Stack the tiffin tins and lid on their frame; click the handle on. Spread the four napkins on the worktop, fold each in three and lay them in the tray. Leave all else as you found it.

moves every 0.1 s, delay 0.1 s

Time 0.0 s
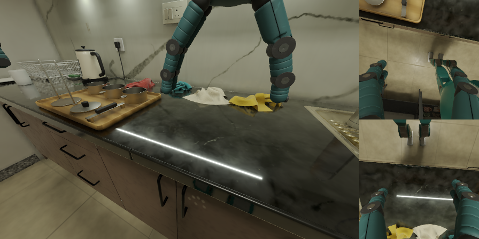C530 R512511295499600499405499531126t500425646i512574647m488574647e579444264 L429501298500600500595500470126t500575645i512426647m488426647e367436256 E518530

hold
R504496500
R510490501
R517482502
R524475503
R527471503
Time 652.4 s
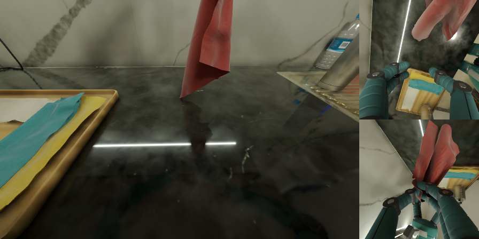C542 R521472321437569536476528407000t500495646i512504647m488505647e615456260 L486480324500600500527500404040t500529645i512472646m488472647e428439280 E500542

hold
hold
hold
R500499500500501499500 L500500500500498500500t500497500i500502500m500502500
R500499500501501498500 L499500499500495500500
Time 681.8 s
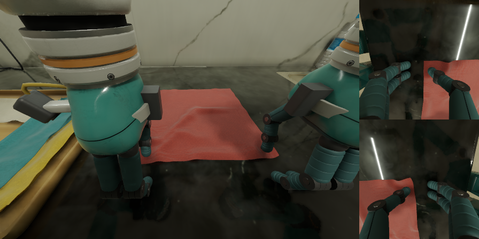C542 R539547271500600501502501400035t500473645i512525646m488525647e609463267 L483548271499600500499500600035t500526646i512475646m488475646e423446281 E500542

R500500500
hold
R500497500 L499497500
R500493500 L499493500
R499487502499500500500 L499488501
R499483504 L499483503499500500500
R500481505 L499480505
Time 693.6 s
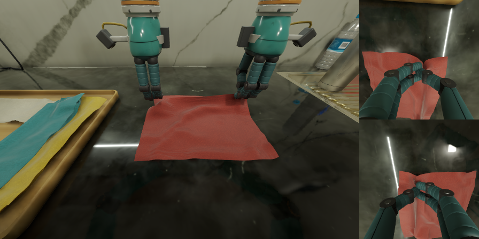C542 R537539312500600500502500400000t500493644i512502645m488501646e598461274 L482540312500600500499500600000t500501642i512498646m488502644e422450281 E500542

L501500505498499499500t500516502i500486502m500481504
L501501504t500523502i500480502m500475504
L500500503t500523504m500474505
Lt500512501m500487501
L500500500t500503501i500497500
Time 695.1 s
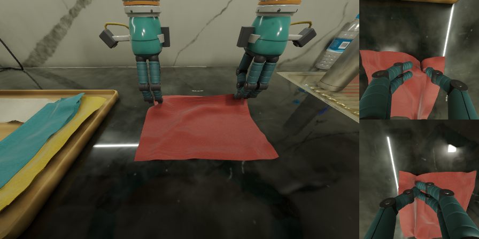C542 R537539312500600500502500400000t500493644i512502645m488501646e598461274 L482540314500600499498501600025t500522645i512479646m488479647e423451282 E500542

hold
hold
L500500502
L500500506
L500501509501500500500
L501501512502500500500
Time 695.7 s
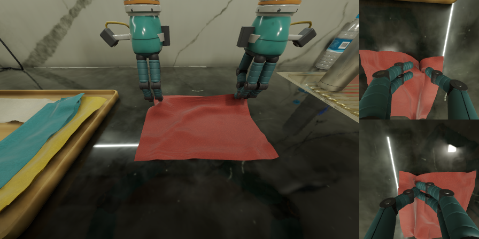C542 R537539312500600500502500400000t500493644i512502645m488501646e598461274 L482540316500600499498501600024t500521645i512480646m488480646e423451282 E500542

L501500516502500501500
L500501518503500501500
L500504518503500500500
L500507517503501500500
L500509516503500500500
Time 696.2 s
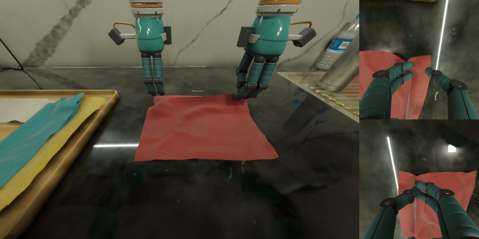C542 R537539312500600500502500400000t500493644i512502645m488501646e598461274 L482541324499600503498497600024t500521645i512480646m488480646e426453283 E500542

L500511514502500500500
L500512510502500500500
L500511505
L500509502
L500506501
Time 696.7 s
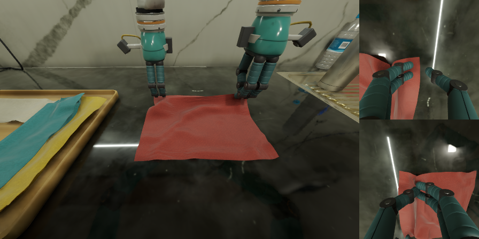C542 R537539312500600500502500400000t500493644i512502645m488501646e598461274 L482547331499600506498494600024t500521645i512480646m488480646e429458284 E500542

L500503500
L500501500
hold
hold
hold
hold
L500501500i500499500
hold
hold
Li500499501
hold
L500501500
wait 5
Li500498501
L500501502
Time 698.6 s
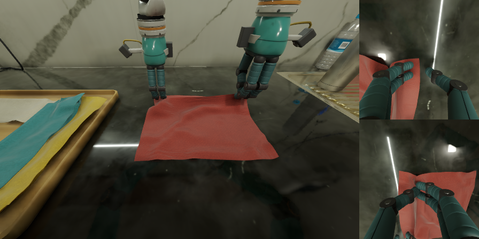C542 R539537315500600500500500400000t500493644i512502645m488501646e600459276 L485546335499600506500494600024t500521645i512481646m488480646e432457288 E500542

L499501505
L499501507
L499501508
L499501509
L499501508
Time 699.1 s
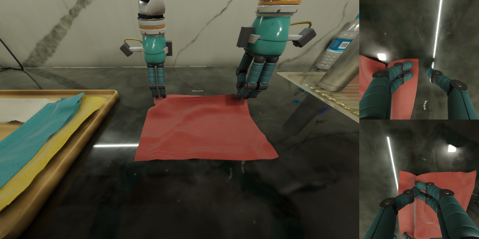C542 R537540312500600500502500400000t500493644i512502645m488501646e598461274 L482548334499600506498494600024t500521645i512479647m488480646e431461284 E500542

L499501508
L498501509
L499501508
L499501507
L499501506
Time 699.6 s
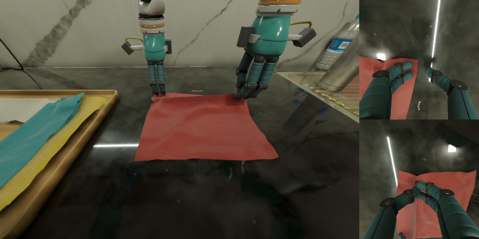C542 R537539312500600500502500400000t500493644i512502645m488501646e598461274 L481548338499600506498494600024t500521645i512479647m488480646e433463284 E500542

L500501504i500500501
L500501502i500501500
hold
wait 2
R500498500 L500496501t500509501i500490500m500491501
L499493500499500499500i500488500
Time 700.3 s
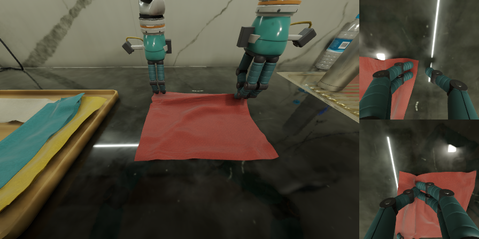C542 R537539312500600500502500400000t500493644i512502645m488501646e598461274 L481549339499600506498494600024t500521645i512480647m488480646e434463284 E500542

L500490498498500499500t500508500i500490500
L500489495498500499500i500497500m500496500
L500490488498500500500
L500492483497500500500
L500492480
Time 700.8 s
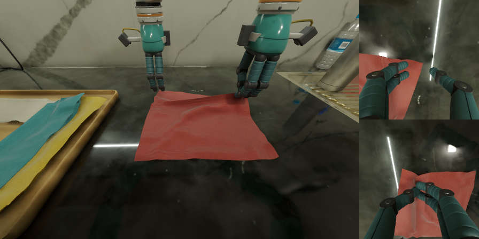C542 R537539312500600500502500400000t500493644i512502645m488501646e599461274 L481544337500600504498496600043t500530645i512470647m488471647e432460284 E500542

L501492480498500500500
L501493480498500500500
L501494479497500500500
L500496482
L500498485
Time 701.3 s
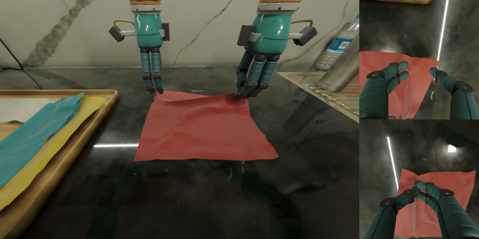C542 R537539312500600500502500400000t500493644i512502645m488501646e599461274 L482540326501600499498501600043t500531645i512471647m488471647e426455283 E500542

L500500489
L500500492
hold
L500500499
hold
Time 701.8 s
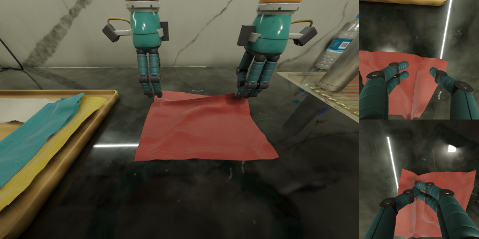C542 R537539312500600500502500400000t500493644i512502645m488501646e599461274 L482539320501600499498501600043t500531645i512471647m488471647e423453282 E500542

hold
L502510499500503500500
L504519497499505500500
L504523497499506501500
L504520498500506501500
L502512499
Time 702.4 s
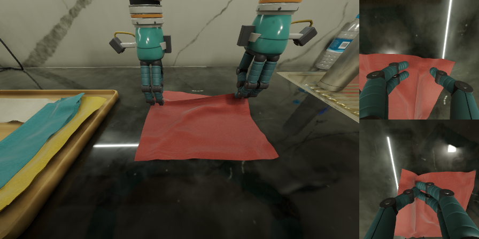C542 R537539312500600500502500400000t500493644i512502645m488501646e598461274 L483546319500600498505502600043t500531645i512471647m488471647e425457283 E500542

hold
L500501499
L500501499
hold
hold
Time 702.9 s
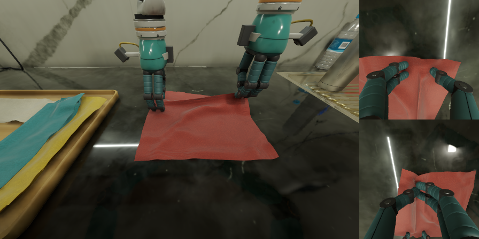C542 R537539312500600500502500400000t500493644i512502645m488501646e599461274 L483549319500600498507502600043t500531645i512471647m488471647e426459283 E500542

Lt500499500
L500501500
L500503500
L500504500
hold
L500504499
Lt500501501i500501500
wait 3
Lt500495500i500505500m500505500
L499503498
L499503497t500495500i500505500m500506500
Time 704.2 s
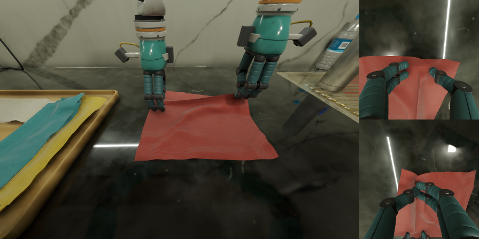C542 R539537315500600500500500400000t500493644i512502645m488501646e600459276 L486547323500600499508501600040t500529645i512472647m488472647e428456288 E500542

L499503497t500495500i500505500m500506500
L499503496t500495500i500505500m500505500
L499503496t500495500i500505500m500506500
L499503497t500496500i500505500m500506500
L499503497t500496500i500505500m500506500
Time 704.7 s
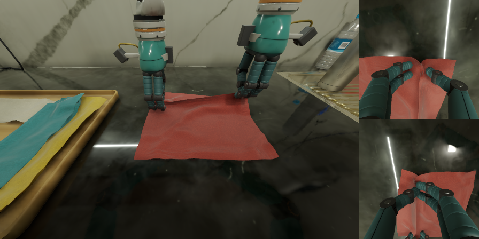C542 R539537315500600500500500400000t500493644i512502645m488501646e600459276 L486547321500600499508501600025t500521645i512479646m488480647e427456287 E500542

L499503497t500496500i500505500m500506500
L499503497t500496501i500505500m500505500
L499503497t500496501i500505500m500505500
L499504497t500496500i500505500m500505500
L499504497t500495500i500505500m500506500
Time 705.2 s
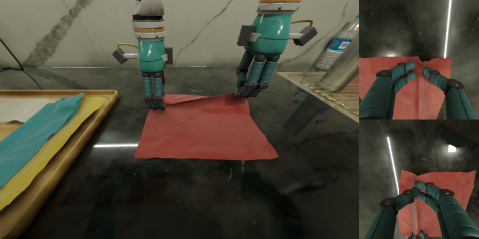C542 R539537315500600500500500400000t500493644i512502645m488501646e600459276 L485547320500600498508502600013t500516645i512485646m488487647e427456287 E500542

L499503496t500496500i500505500m500506500
L499503497t500496500i500504500m500505500
L499504497t500495500i500505500m500506499
L499504497t500495500i500505500m500506500
L499503497t500501500i500505500m500506500
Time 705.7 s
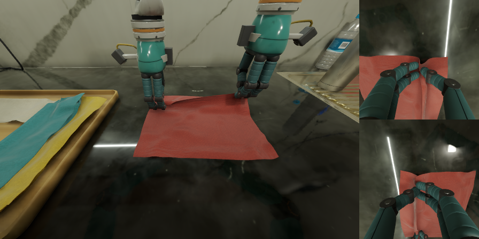C542 R539537315500600500500500400000t500493644i512502645m488501646e600459276 L485547319500600498508502600002t500511645i512491647m488494647e426455287 E500542

L499504497i500506499m500505499
Lt500500499i500507499
L499504499t500493498i500504498m500505498
L499503499t500487495i500507496m500509496
Lt500481492i500511494m500513493
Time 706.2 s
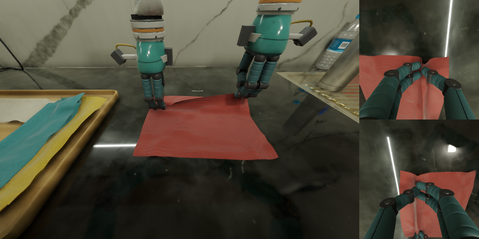C542 R539537315500600500500500400000t500493644i512502645m488501646e600459276 L485546318500600498508502600000t500513646i512496647m488498647e426455287 E500542

Li500512494m500514493
Lt500482492
hold
hold
hold
R500492501502500500500 L500500500
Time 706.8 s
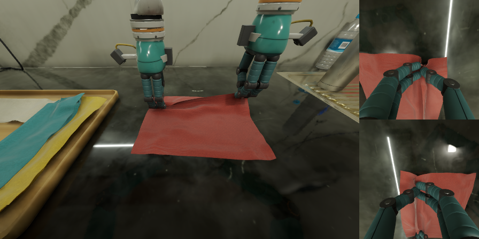C542 R539537315500600500500500400000t500493644i512502645m488501646e600459276 L485546318500600498508502600000t500510646i512496646m488498647e426455287 E500542

L499500499
R500497501 L499499498500499500500
L500497499
L500494499501499500500
L500493498501498500500
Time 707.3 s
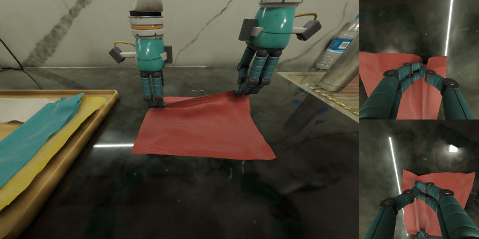C542 R537537313500600502502502400000t500493644i512502645m488501646e599460273 L483547314500600499506501600000t500509645i512496646m488498647e424457283 E500542

L500493498500497500500
R500501500 L500493498500497500500
L500492498500498500500
L500492498500498500500i500512495
L500494498500498500500
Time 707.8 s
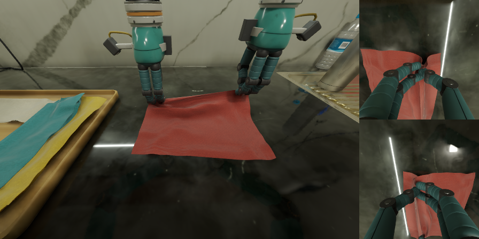C542 R537537313500600502502502400000t500493644i512502645m488501646e599460273 L483543313500600500502500600000t500507645i512496646m488504645e423453282 E500542

L500495498500498500500
L500496499i500512494
L500497499499499500500
hold
hold
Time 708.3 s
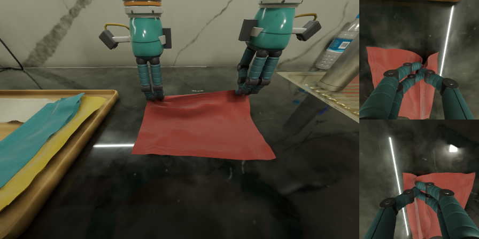C542 R537537313500600502502502400000t500493644i512502645m488501646e599460273 L483541312500600499499501600000t500507645i512496646m488504645e422452282 E500542

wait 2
R500495499 L500499499
R500490498501500500500 L500497498
R500490497 L501494498501500500500
R500492495499500499500 L501492497
R500492493 L500490496
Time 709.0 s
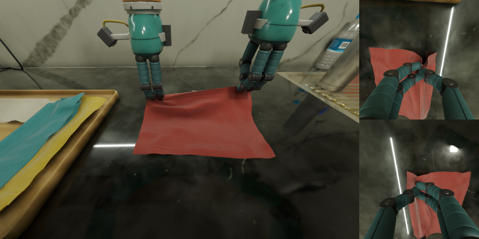C542 R537534312500600503502503400000t500494644i512502645m488501646e600458273 L483539312500600499499501600000t500507645i512496646m488504645e422451281 E500542

R499491492 L500488495
R500490492 L500488493
R500490493 L500489493
R500490493 L500489493
R500490493499500500500 L500490492
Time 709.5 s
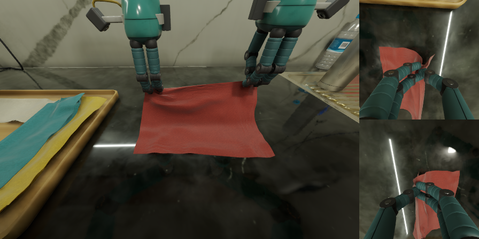C542 R537529308500600502502502400000t500494644i512502645m488501646e601456272 L484533309500600500499500600000t500507645i512496646m488504645e420446280 E500542

R500490493 L500490492
R500490493 L500490492
R500491494 L500491493
R500493495 L500492495
R500495496 L500494496500500500500
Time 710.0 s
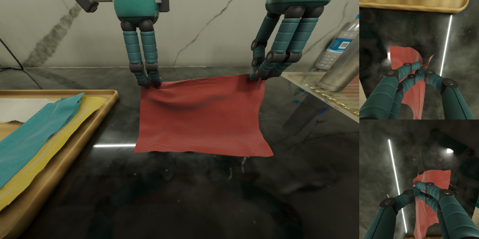C542 R537523304500600501502501400000t500494644i512502645m488501646e603453270 L484527305500600500499500600000t500507645i512496646m488504645e418442279 E500542

R500496497 L500496497
hold
hold
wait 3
R500500501
hold
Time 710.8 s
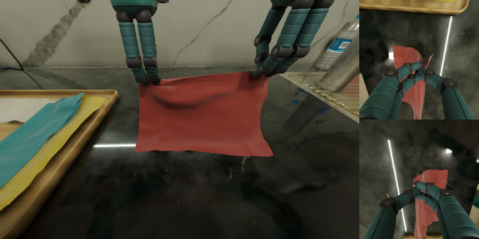C542 R537521303500600501502501400000t500494644i512502645m488501646e603452270 L484525303500600500499500600000t500507645i512496646m488504645e418441278 E500542

R500500501 L500500501
hold
hold
hold
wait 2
R500501498 L500502498501499500500
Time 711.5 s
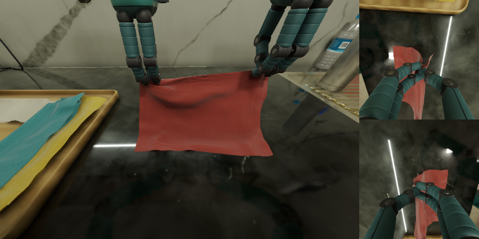C542 R537521303500600501502501400000t500494644i512502645m488501646e603452270 L484525303500600500499500600000t500507645i512496646m488504645e418441278 E500542

R500503495501500500500 L499503496
R500504492 L498504495501499500500
R500505490 L498505493501498500500
R499506488501499500500e503498497 L498507491501497500500
R499507487 L497508490502497500500
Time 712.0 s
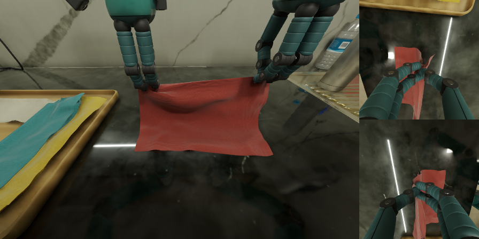C542 R537524299500600502502502400000t500494644i512502645m488501646e604452269 L483528301500600502496498600000t500507645i512496646m488504645e417441278 E500542

R499508486501499501500 L497508489
R500509485 L498509489501499500500
R500509486501500500500 L500510489501499500500
R499510486501500500500 L500509490
R500511487501499500500 L500509490501500500500e503499501
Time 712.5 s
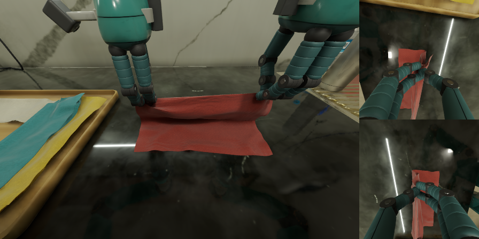C542 R537528292500600504503504400000t500494644i512502645m488501646e606453268 L482532295500600505493495600000t500507645i512496646m488504645e416442278 E500542

R500511488501500500500 L500510489
R500512488501500500500 L500510489501500501500
R500512488501500500500 L500509490
R500512488501500500500 L500510490501500500500
R500512489501500500500 L500510490
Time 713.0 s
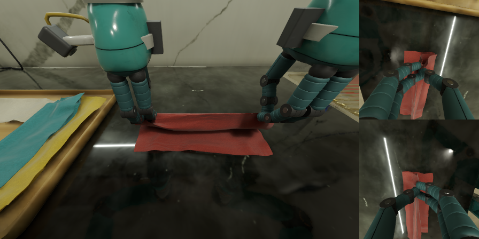C542 R537534285500600506503506400000t500494644i512502645m488501646e608456267 L482538289499600506493494600000t500507645i512496646m488504645e417443278 E500542

R500513490501500500500 L500511491501500500500
R500514491501500500500 L500512493
R501515491501500500500 L500512493501500500500
R501515491501500500500 L500511493
R500512493 L500510493
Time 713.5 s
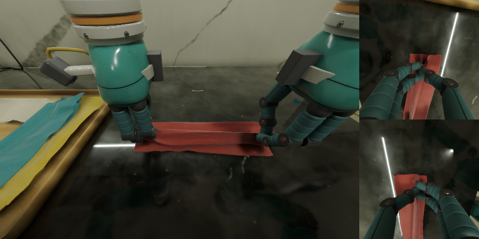C542 R537542279500600508503508400000t500494644i512502645m488501646e608461267 L482544285500600508493492599000t500507645i512496646m488504645e419446280 E500542

R500510494 L500508493
R500507494 L500506495
R500505496 L500504497
R500503498 L500502498
hold
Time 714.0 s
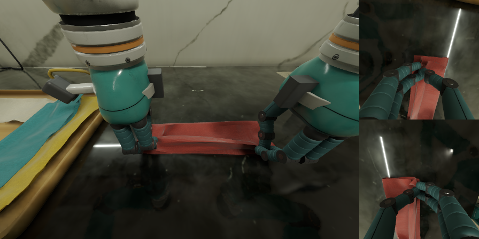C542 R537546276500600509503509400000t500494644i512502645m488501646e608464267 L483547282500600509493491599000t500507645i512496646m488504645e419449281 E500542

hold
hold
hold
R500499499
R500498499
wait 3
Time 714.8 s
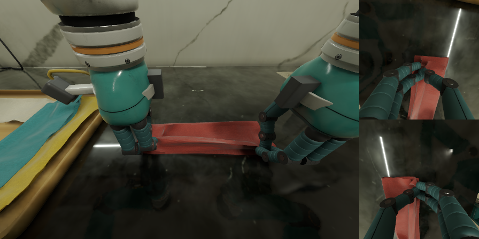C542 R537546276500600508503508400000t500494644i512502645m488501646e608464267 L483547282500600509493491599000t500507645i512496646m488504645e420449281 E500542

Rt500516491i500489494m500488493 L499501500t500487493i500510495m500506496
R500501499t500504496i500500498m500500497 L499501499t500498497i500499498m500494500
R500501498499500500500t500489501i500515501m500515501 L499501497499501500500t500511500i500487500m500479502
R500500498t500482502i500520502m500521501 L499501496t500517501i500482501m500475502
R500500498498500500500t500481503i500520502m500521502 L499500496498502500500t500517502i500482501m500476502
R500500497t500489501i500511501m500512501 L500499495t500509501i500490501m500487501
R500499497498500500500t500497500m500504500 L500499495498501500500i500496500m500495500
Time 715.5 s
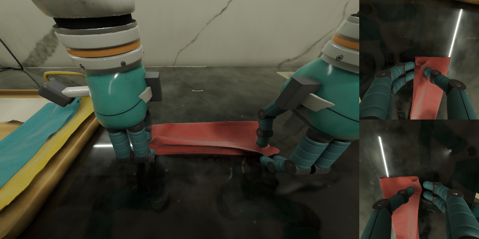C542 R537546275500600507503507400023t500479645i512519647m488519646e608465267 L482548280500600507495493600023t500521645i512481647m488482646e419449280 E500542

R500499497 L500499494498501500500
R500500498499500500500 L500499495
R500500498 L500500497
L500500499499500500500
hold
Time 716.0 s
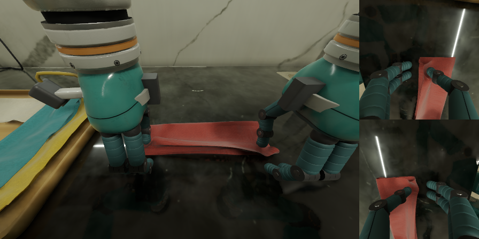C542 R537546274500600504503504400030t500476645i512523647m488523647e608464267 L482547278500600505496495600030t500524646i512477647m488477647e419449280 E500542

hold
hold
hold
L500499499
hold
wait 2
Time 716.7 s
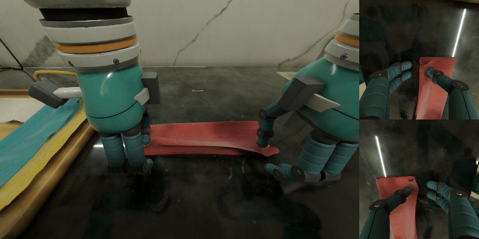C542 R537546274500600504503504400030t500476645i512523647m488523647e608464267 L482547277500600504496496600030t500524646i512477647m488477647e418449280 E500542

R500492501498500500500 L501492500499501500500
R500484502496501500500 L501484500497502500500e498487496
R500481503496501500500 L500481500497502500500
R500483502496501500500 L500483500497501500500
R500489501 L500490500
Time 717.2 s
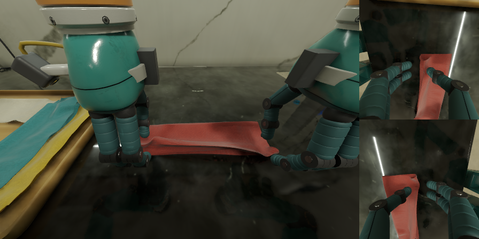C542 R537540274500600500502500400030t500476645i512523647m488523647e608461267 L482541277500600501498499600030t500524646i512477647m488477647e418445279 E500542

L501496501
hold
L500500500
R500502500 L500502500
R500509500499500500500e497502503 L499509503498499500500
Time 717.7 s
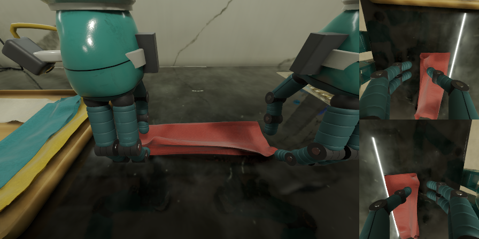C542 R537538274500600498502498400030t500476645i512523647m488523647e609459267 L482539277500600499499501600030t500524646i512477647m488477647e417443278 E500542

R500518501498500500500e496507504 L499517506496498500500
R499521502498500500500 L499521507496498500500
R500519501498501500500 L500519507497498500500
R500512500 L500512503
hold
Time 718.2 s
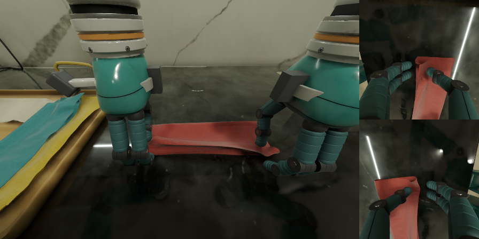C542 R537547275500600494501494400030t500476645i512523647m488523647e607463268 L482548280500600493495507600030t500524646i512477647m488477647e418450280 E500542

R500500500 L499500500
hold
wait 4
L500501500
R500501500
hold
